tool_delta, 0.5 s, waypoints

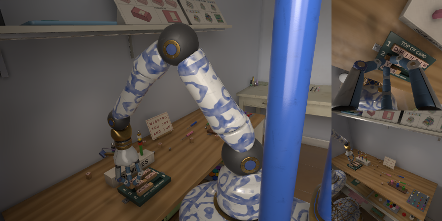R -174 478 627, 1 100 1, 67 -1 75, 14, tips 0 -12 145, 15 8 147, -13 8 147. Base. Camera 546, -3 32 95, 100 9 0

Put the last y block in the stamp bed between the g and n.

R500505512497499502487t501503499i487497495m513496494 B500500500
